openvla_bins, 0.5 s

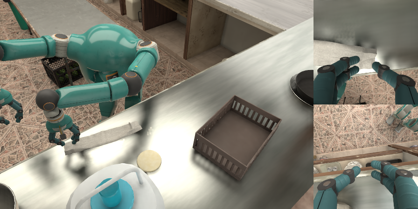R -566 58 891, 0 70 72, 86 -37 36, 20, tips 0 -19 146, 12 18 146, -12 18 147. L -357 147 916, 0 69 72, -91 30 -30, 25, tips 0 21 146, 12 -20 146, -12 -21 147. Camera 816, 0 -70 -71

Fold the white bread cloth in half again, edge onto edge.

128 128 128 128 128 128 42 128 128 128 128 128 128 128 128 128 124 130 132 128 129 127 50 128 128 128 128 128 128 128 128 128
